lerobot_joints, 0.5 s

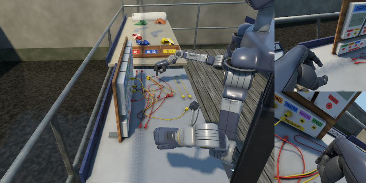R joints 59 50 -67 69 66 -44 -21, 630 -321 94, 23 15 -96, 94 24 26, 0, tips 21 44 81, 17 48 125, 6 44 75, -10 40 66, -22 39 60. L joints 91 34 -13 101 72 -116 -2, 298 462 244, 23 -57 -79, -94 -34 -3, 15, tips 15 -26 124, 15 -68 126, 7 -43 74, -10 -40 66, -22 -39 59. Torso joints 613. Base. Camera 125 1006 809, 40 -75 -53, -89 -45 -3
{"right_j1.pos": 58.8, "right_j2.pos": 49.7, "right_j3.pos": -67.0, "right_j4.pos": 69.4, "right_j5.pos": 65.7, "right_j6.pos": -44.2, "right_j7.pos": -20.8, "right_grip.pos": 0, "right_thumb_x.pos": 21.1, "right_thumb_y.pos": 44.1, "right_thumb_z.pos": 80.6, "right_index_x.pos": 17.1, "right_index_y.pos": 48.3, "right_index_z.pos": 124.7, "right_middle_x.pos": 6.4, "right_middle_y.pos": 43.9, "right_middle_z.pos": 74.9, "right_ring_x.pos": -10.2, "right_ring_y.pos": 40.0, "right_ring_z.pos": 66.0, "right_little_x.pos": -22.2, "right_little_y.pos": 39.0, "right_little_z.pos": 59.6, "left_j1.pos": 90.7, "left_j2.pos": 33.6, "left_j3.pos": -13.2, "left_j4.pos": 101.4, "left_j5.pos": 71.7, "left_j6.pos": -115.5, "left_j7.pos": -2.2, "left_grip.pos": 15, "left_thumb_x.pos": 15.3, "left_thumb_y.pos": -25.9, "left_thumb_z.pos": 124.5, "left_index_x.pos": 15.2, "left_index_y.pos": -67.5, "left_index_z.pos": 125.6, "left_middle_x.pos": 6.6, "left_middle_y.pos": -43.3, "left_middle_z.pos": 73.9, "left_ring_x.pos": -9.7, "left_ring_y.pos": -40.3, "left_ring_z.pos": 66.1, "left_little_x.pos": -21.7, "left_little_y.pos": -39.2, "left_little_z.pos": 59.3, "t1.pos": 613.4, "forward.pos": 0.0, "left.pos": 0.0, "turn_left.pos": 0.0}

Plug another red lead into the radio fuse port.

{"right_j1.pos": 58.9, "right_j2.pos": 49.7, "right_j3.pos": -67.0, "right_j4.pos": 69.5, "right_j5.pos": 65.7, "right_j6.pos": -44.3, "right_j7.pos": -20.8, "right_grip.pos": 73, "right_thumb_x.pos": 15.1, "right_thumb_y.pos": -11.1, "right_thumb_z.pos": 123.6, "right_index_x.pos": 15.1, "right_index_y.pos": 105.2, "right_index_z.pos": 123.9, "right_middle_x.pos": 6.5, "right_middle_y.pos": 43.9, "right_middle_z.pos": 74.8, "right_ring_x.pos": -10.3, "right_ring_y.pos": 40.0, "right_ring_z.pos": 65.9, "right_little_x.pos": -21.2, "right_little_y.pos": 39.0, "right_little_z.pos": 59.6, "left_j1.pos": 90.7, "left_j2.pos": 33.6, "left_j3.pos": -13.2, "left_j4.pos": 101.4, "left_j5.pos": 71.7, "left_j6.pos": -115.6, "left_j7.pos": -2.2, "left_grip.pos": 15, "left_thumb_x.pos": 15.2, "left_thumb_y.pos": -25.7, "left_thumb_z.pos": 124.6, "left_index_x.pos": 15.1, "left_index_y.pos": -67.2, "left_index_z.pos": 125.6, "left_middle_x.pos": 6.5, "left_middle_y.pos": -43.3, "left_middle_z.pos": 74.1, "left_ring_x.pos": -9.8, "left_ring_y.pos": -40.3, "left_ring_z.pos": 66.0, "left_little_x.pos": -21.3, "left_little_y.pos": -39.5, "left_little_z.pos": 58.4, "t1.pos": 613.4, "forward.pos": 0.1, "left.pos": 0.1, "turn_left.pos": 0.0}
